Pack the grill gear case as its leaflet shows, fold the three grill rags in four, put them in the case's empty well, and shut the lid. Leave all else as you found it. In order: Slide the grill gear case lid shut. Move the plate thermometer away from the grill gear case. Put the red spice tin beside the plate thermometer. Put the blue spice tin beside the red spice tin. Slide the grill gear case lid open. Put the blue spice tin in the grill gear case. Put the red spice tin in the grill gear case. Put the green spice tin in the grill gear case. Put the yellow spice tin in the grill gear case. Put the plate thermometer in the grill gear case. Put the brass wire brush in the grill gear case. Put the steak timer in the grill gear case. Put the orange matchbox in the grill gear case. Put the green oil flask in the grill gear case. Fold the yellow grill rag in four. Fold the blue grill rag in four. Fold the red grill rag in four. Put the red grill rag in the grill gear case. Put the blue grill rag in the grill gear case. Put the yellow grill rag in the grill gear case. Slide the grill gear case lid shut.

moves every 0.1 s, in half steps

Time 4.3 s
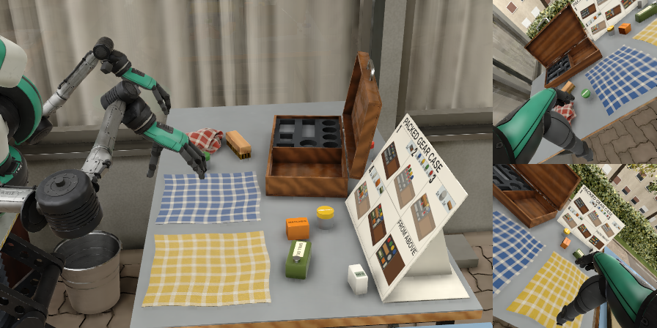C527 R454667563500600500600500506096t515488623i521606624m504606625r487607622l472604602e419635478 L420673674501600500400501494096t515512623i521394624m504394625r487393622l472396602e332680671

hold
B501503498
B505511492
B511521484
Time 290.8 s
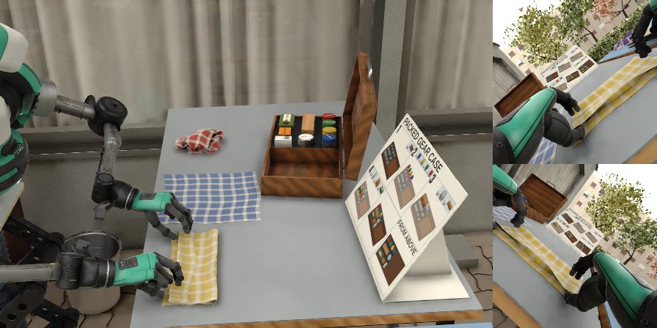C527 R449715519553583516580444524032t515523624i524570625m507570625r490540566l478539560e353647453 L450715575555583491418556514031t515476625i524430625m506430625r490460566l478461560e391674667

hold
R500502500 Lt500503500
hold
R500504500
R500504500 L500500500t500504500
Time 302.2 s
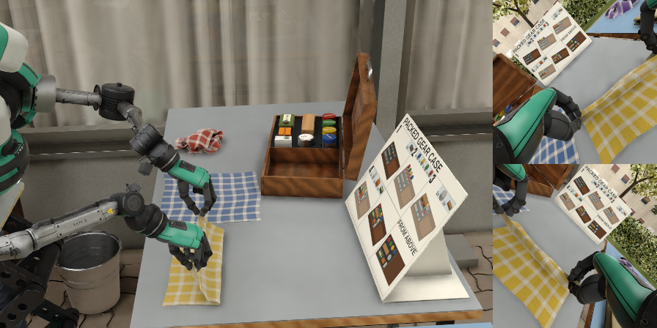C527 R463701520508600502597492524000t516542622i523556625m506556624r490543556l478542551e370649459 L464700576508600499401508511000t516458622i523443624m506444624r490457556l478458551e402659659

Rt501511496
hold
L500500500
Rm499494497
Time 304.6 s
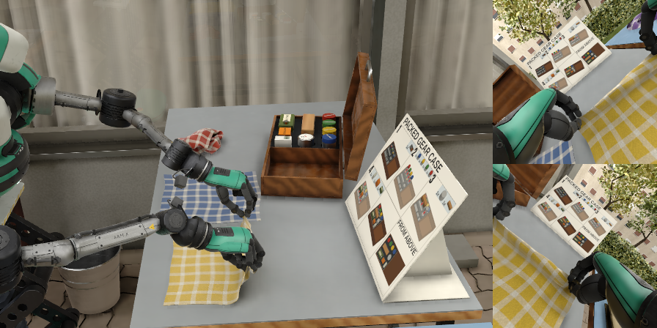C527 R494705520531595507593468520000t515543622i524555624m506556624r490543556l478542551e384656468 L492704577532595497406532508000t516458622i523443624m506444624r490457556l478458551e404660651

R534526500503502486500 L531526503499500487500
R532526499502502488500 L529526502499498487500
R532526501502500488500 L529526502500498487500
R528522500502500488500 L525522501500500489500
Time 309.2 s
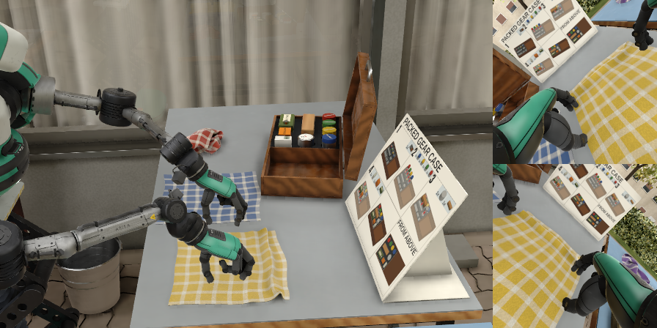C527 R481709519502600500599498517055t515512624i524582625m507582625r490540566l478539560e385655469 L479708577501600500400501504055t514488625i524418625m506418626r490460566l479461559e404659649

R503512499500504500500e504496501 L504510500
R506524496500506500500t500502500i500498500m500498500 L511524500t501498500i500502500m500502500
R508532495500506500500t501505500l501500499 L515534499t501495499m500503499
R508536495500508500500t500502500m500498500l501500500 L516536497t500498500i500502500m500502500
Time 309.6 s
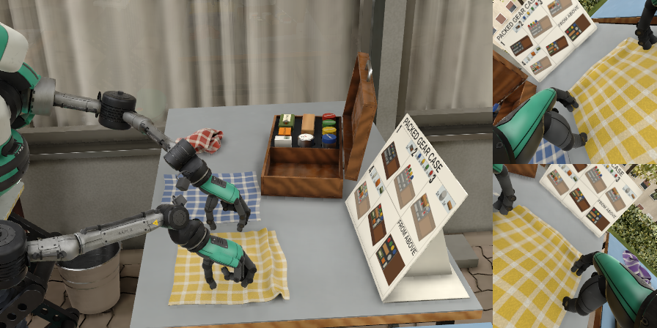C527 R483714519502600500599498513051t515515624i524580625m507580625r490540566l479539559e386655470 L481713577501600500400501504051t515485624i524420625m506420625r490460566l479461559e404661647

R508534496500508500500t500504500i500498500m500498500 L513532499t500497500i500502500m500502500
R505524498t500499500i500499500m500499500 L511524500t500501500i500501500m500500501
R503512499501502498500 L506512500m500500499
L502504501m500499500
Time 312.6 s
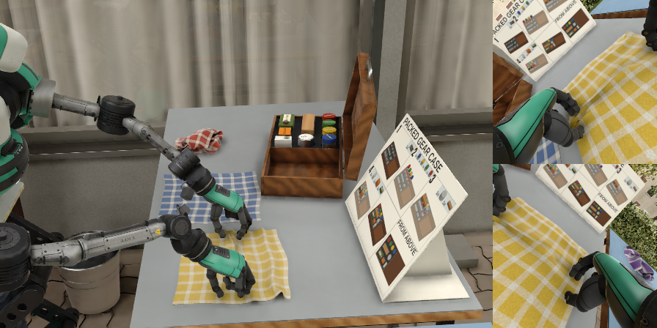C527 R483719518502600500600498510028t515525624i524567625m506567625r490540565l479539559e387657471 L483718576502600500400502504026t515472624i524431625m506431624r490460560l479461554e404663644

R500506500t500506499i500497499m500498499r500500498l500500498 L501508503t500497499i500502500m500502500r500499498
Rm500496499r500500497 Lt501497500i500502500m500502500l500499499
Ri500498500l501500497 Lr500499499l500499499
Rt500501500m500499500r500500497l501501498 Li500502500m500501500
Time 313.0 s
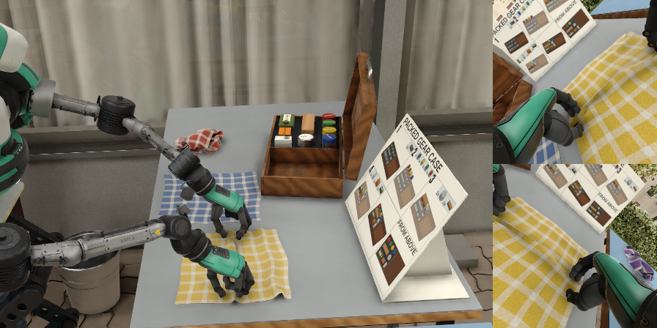C527 R483719518502600500600498510020t515529623i524564625m506564624r490540563l479539557e387658471 L483718576502600500400502504021t515469623i524433625m506433624r490459558l478459553e404663644

Rt500499501i500501501m500501501r500501498l500501498 Lm500501500r500498499
Rm500501501 Lr500499500
Rr500501501l500499500 Lt500501500r500500501l501501501
Ri500499500m500499500l501499501 Li500500501m500500501r500501503l501501502
Rt501502500i500497500m500498500 L500506500t500499500i500501500m500501500l501501503
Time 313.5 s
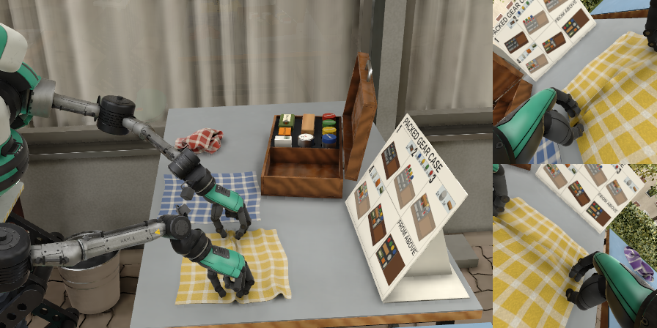C527 R483719518502600500600498510021t515529624i524565625m506565625r490541562l479539556e387658471 L483718576502600500400502504020t515470623i524435625m506434624r490459560l479460554e404663644

Rt501504499i500496499m500497499r500500499l500501499 Lt500497500i500502500m500502500r500500501l500500501
Rt501505499m500497499r500500497l500501498 Lr500499499l500499499
Rt501505499i499497499m500497499 Lt500497500m500502500r500499498
R502504501r500500497l500501498 Lt500497500i500502500m500502500l500499498
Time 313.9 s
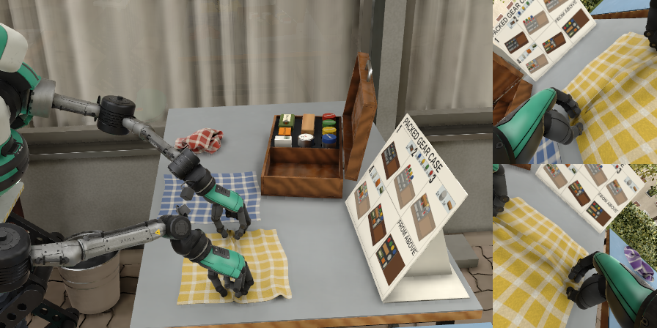C527 R483720518502600500600498510013t516533623i523561624m506561624r490541560l479540554e387658471 L483718576502600500400502504016t515467623i524436625m506436624r490458559l479459553e404663644

Rr500501498l500501498 Lr499500498
Rm500499500 Li500502500m500502500
Rt500502500 Lt500498500i499502500m500502500
Ri500499500r499501499 Lt500497499i499502500
Rt500504499i500498500m500498500 Lt501495499i499503500m500503500
Rt501509497i500495499m500496499 Lt501490497i500506499m500505499
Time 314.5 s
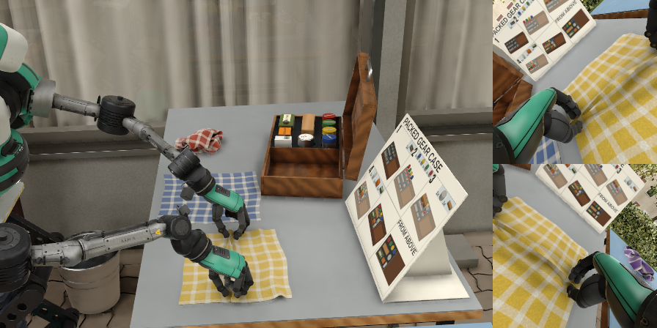C527 R483720518502600500600498510008t516536623i523559624m506559624r490543558l478541553e387658471 L483718576502600500400502504008t516462623i523439625m506440624r490458558l478459552e404663644

Rt501510497i500495499m500495499r500500499l500500499 L499504502t501490497i500506498m500505498r500499499l500500499
Ri500495499m500496499 Lt501491497i500506498m499505498
Rt500505499m500497499
Ri499497499m500497499r500501499 Lr500499499
Rt500504499i499496499
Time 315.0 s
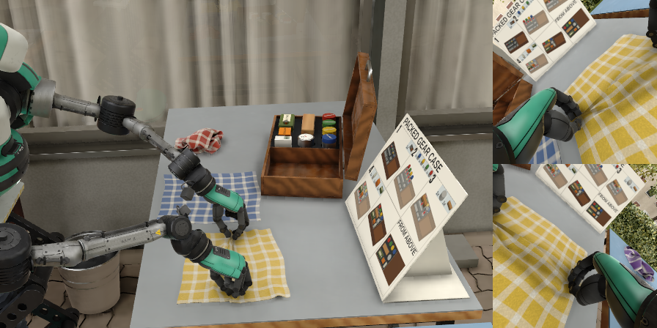C527 R484720518502600500599498510000t516544621i523555624m506554622r490543557l478541552e387658471 L483718576502600500400502504001t516459622i524442624m506443623r490457557l478459551e404663644

Rt500504499m500498500l500501499
Ri500496499m500498500 Li499505499m500504499
Rt500504499
Rm500497500
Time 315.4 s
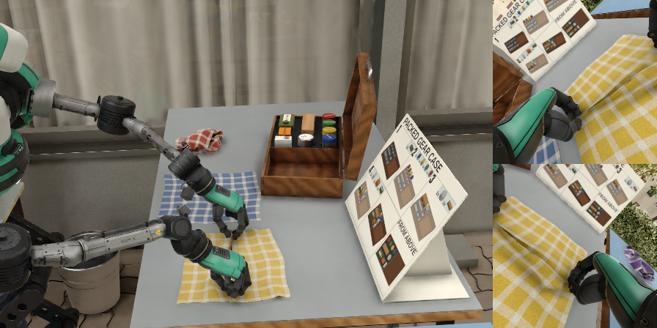C527 R484720518502600500599498510000t516544621i523553623m506553622r490543556l478542551e387658471 L483718576502600500400502504001t516459622i523443624m506443624r490457556l478459551e404663644

R500498500t500505498i499496499 L500500500t501492498
R500492500 L500494500
R501488498m499498499 L500490500m500504498
R501484498t501505498i499495499 L500486500t501491497i499506498m500505498
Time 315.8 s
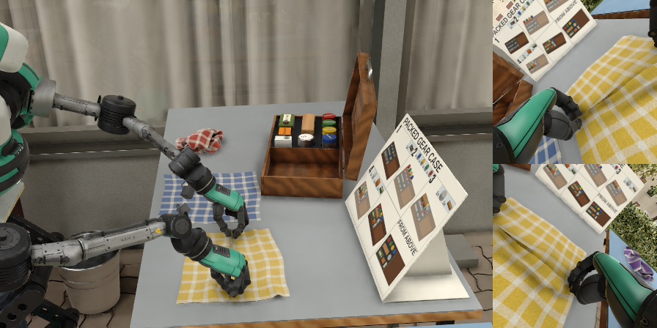C527 R484718518502600500599498510000t516545621i523553624m506551623r490543556l478542551e387657471 L483717576501600500400501504001t516458622i523442625m506443624r490457556l478459551e404663645

R500486500 L500484500
R500486500m500498499 L500486500i499507498
R500490500t501506498m500497499 L500490500
hold
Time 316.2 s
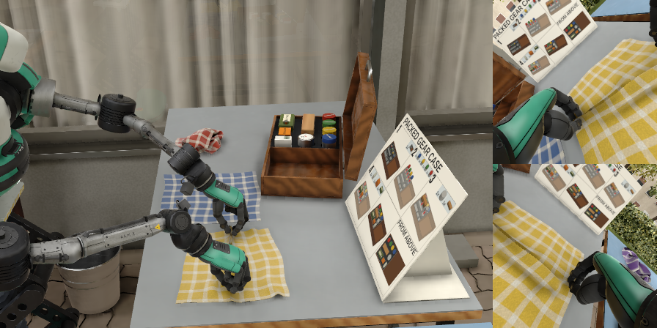C527 R484716518502600500599498510000t516545621i523553625m506551623r490543556l478542551e387656471 L483715576502600500400502504001t516459623i524443625m506443624r490457556l478459551e404662645

Rt499496504i501498501m501500503r500497510l501497509
Rt499496503 Lm500506498
Rt499498503m501500502
Rt499493501i501509501m500508500r500500502l500500502 Lt500490496
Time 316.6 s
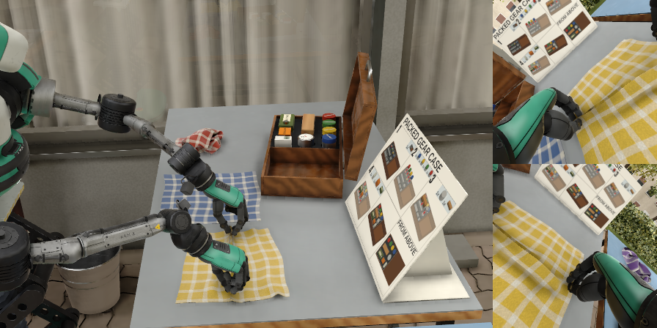C527 R484716518502600500599498510000t515541625i524552626m507551626r490540566l478539559e387656471 L483715576502600500400502504001t516459623i524443625m506444624r490457556l478459551e404662645

Rt500488500i500512500m500514500r500500501 Li499507498
Rt500483500i500516501m500518500
Rt500481500i499516499m500518500
Rt500485500i499514499m500513500l501500500
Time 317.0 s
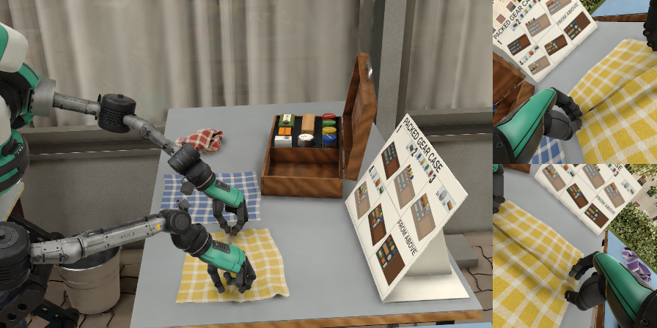C527 R484716518502600500600498510033t515523625i524570626m507572625r490540566l478539559e387656471 L483715576502600500400502504000t516459623i524443625m506444624r490457556l478459551e404662645

hold
hold
Rt500499500
hold
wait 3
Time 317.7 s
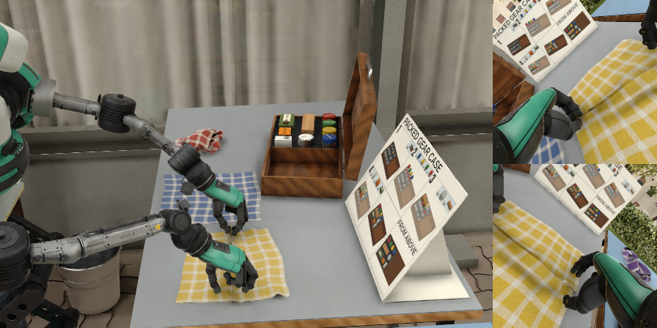C527 R484716518502600500600498510045t515517625i523577625m507576625r490540566l479539559e387656471 L483715576502600500400502504000t516459623i524443625m506444624r490457556l478459551e404662645

R500500504t500496500i500504500m500504500
R502502507500502500500t500498500i500502500m500503500
R501502509t500493500i500507500m500507500
R500502506t500498500i500502500m500502500
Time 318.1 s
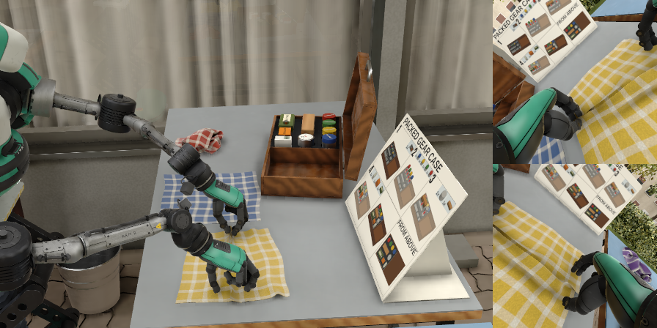C527 R484716519502600500600498509054t515512625i523581625m507582626r490540566l479539559e387657471 L483715576501600500400502504000t516459623i524443625m506444624r490457556l478459551e404662645

R500502506t500493500i500507500m500506500
R500504504499502502500t500494500i500506500m500506500
R499506502
R500506500
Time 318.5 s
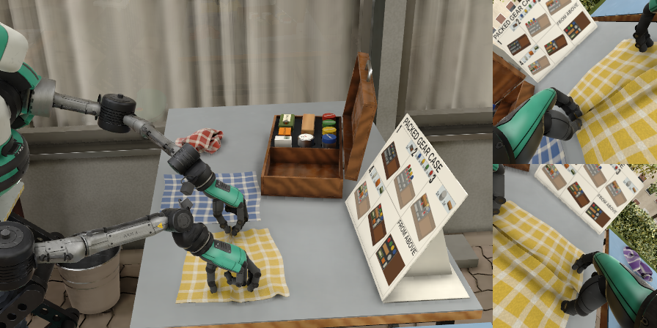C527 R484717520501600500600499508066t515506625i523588625m507588626r490540566l479539559e388657472 L483715576502600500400502504000t516459623i524443625m506444624r490457556l478459551e404662645

R500508500
R500506500
R498504499
hold
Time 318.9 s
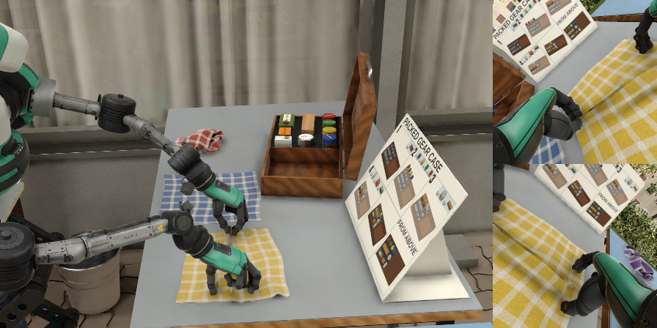C527 R484719520501600500600499508067t515506625i523588625m507588625r490540566l479539559e388658472 L483715576501600500400502504000t516459623i524443625m506444624r490457556l478459551e404662645

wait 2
R500500500
R500502500
R499504502
R499506502
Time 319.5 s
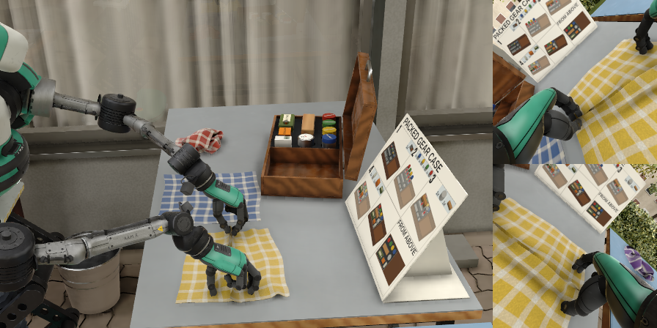C527 R484719520501600500600499508067t514506625i523588625m507588625r490540566l479539559e388658472 L483715576502600500400502504000t516459623i524443625m506444624r490457556l478459551e404662645

R500506500
R500508500
hold
hold
R498506499t501500500
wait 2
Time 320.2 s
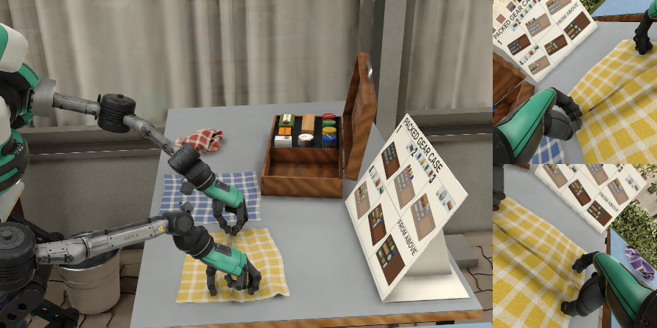C527 R484719520501600500600499508068t514505624i523588625m507588625r490540566l479539559e388658472 L483715576502600500400502504000t516459623i524443625m506444624r490457556l478459551e404662645

Rt501502500i500497500m500497500
Rt501508500i500491500m500492500
Rt501511500i500488500m500488500
Rt501512500i500488500m500488500
Rt500511500i500489500m500488500
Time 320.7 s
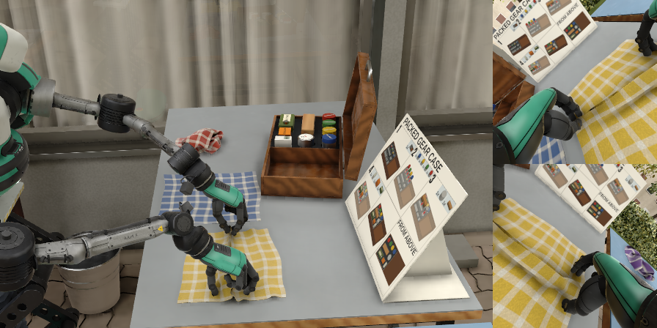C527 R484719520501600500600499508050t515511624i523577625m507577626r490540566l479539559e388658472 L483714576502600500400502504000t516459623i524443625m506444624r490457556l478459551e404662645

R500504500t500511500i500495500m500494500
Rt500511500i500496500m500495500
Rt501503500m500497499r500500499
Rt501506499i500495500m500494499r500500497l500500498
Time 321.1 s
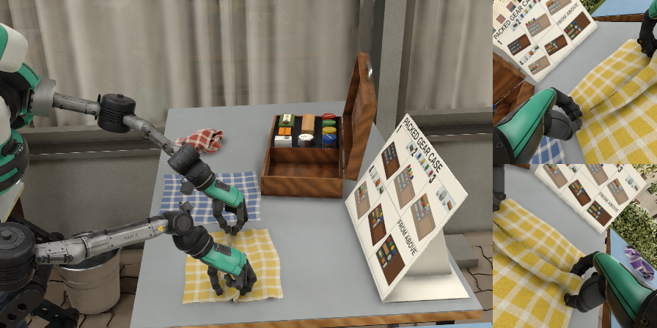C527 R484719520501600500600499508034t515521625i523570625m507569625r490540566l479539559e388658472 L483715576502600500400502504000t516459623i524443625m506444624r490457556l478459551e404662645

R500506500t501506499i500494500m500494499
Ri500495499r500500497l501500497
Rt500505499i500495499m499496499r500500497
Rm500497500r500500497l500500498
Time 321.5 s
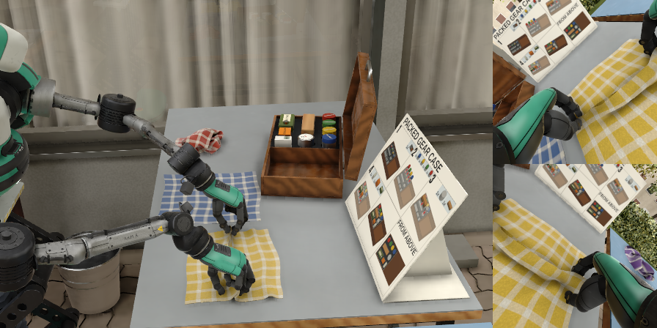C527 R484719520501600500600499508024t515525624i523564625m506563624r490540563l479539556e388658472 L483714576502600500400502504000t516459623i524443625m506444624r490457556l478459551e404662645

Rt500501500i500499500m500499500l500500498
Rt500499501r500501498l500501499
Rr500501500
Rr500501501l500500501
Ri500500501m500499501r500500502l500499502
Rr500500502
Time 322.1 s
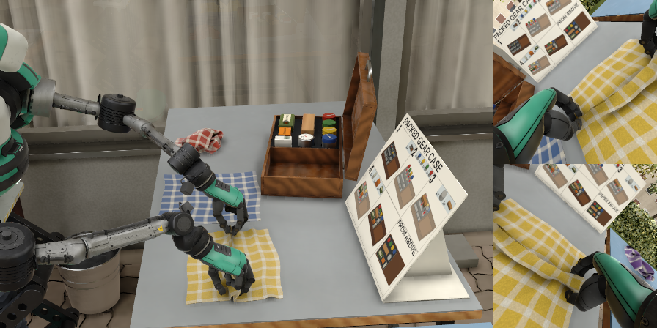C527 R484719520501600500600499508021t515526624i523563625m506562625r490541562l479539556e388658472 L483715576502600500400502504000t516459623i524443625m506444624r490457556l478459551e404662645

Ri500499500r500500502l500500502
Ri500498500m500498500
Rt500502500i500497500r500500501
Rt501507499i500496499m500496498
R500504500t501514497i499493498m499493497r500500497l501500498
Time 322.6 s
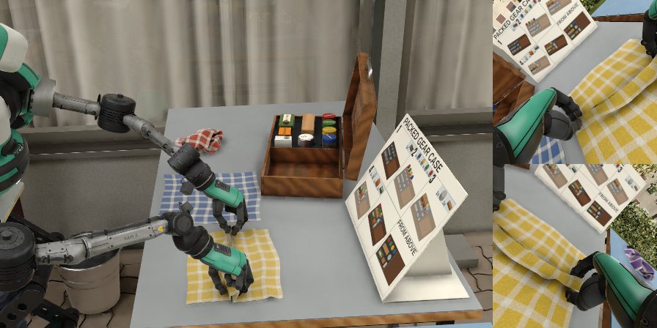C527 R484719520501600500600499508015t515529624i523559625m506559624r490541564l478540558e388658472 L483715576502600500400502504000t516459623i524443625m506444624r490457556l478459551e404662645

Rt501516496i499492498m499492497
R500502500t501513496l501501498
Ri499495499m500495499r500500497l500501498
Rt501506498i500496499l500500498
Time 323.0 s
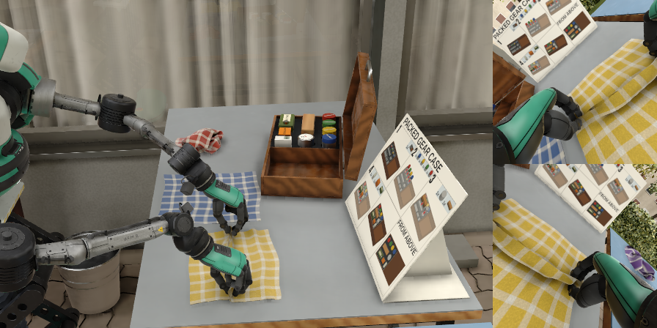C527 R484720520501600500600499508000t516539621i522553624m506553623r490541560l479541555e388658472 L483715576501600500400502504000t516459623i524443625m506444624r490457556l478459551e404662645

Rt501507498i500495499m500495499r500500497l500500498
Rt501508498i500495499r500501497l500501498
Rt500509497i499495498m500494498l500501498
Rt500510497i499494498m500494498l500501498
R500500500r499501499 L500498500
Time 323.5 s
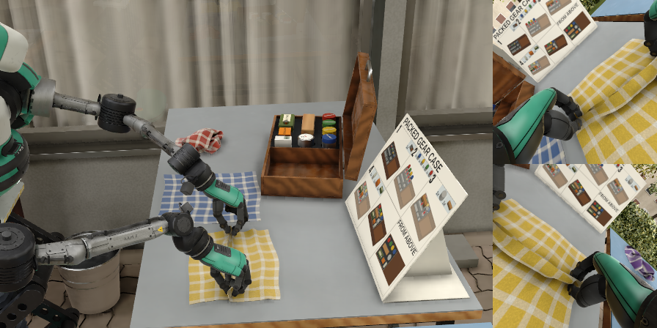C527 R484720520501600500600499508000t516538622i523552624m506552624r490542557l478541552e388658472 L483715576502600500400502504000t516459623i524443625m506444624r490457556l478459551e404662645

R500492500m499494497 L500492500
R500484500t501511496i498494498m499493497r499501499 L500484500
R500476500 L500478500
R498474499 L497474501
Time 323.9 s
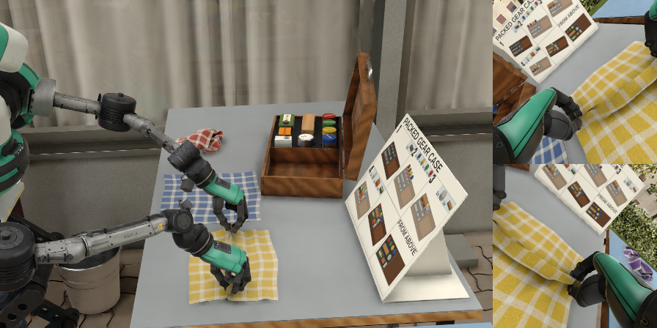C527 R484717520501600500600499508000t516538622i523552624m506551624r490542556l478542551e388657472 L483712576502600500400502504000t516459623i524443625m506444624r490457556l478459551e404661645

R498470499i499493497r500501500 L497464501
R500464500501498498500t501512496 L498454499501502498500
R500454500 L500448500
R500444500499496497500i498494498 L500446500
